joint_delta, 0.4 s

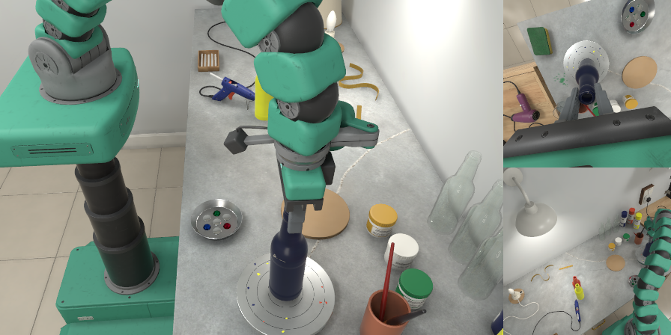R joints 26 16 16 12 -21 27 -48, 460 -482 266, 0 1 -100, 0 100 1, 28. Torso joints 407. Camera 366 -881 737, 6 73 -68, 100 -7 0

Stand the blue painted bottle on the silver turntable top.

R501504502500501497495473
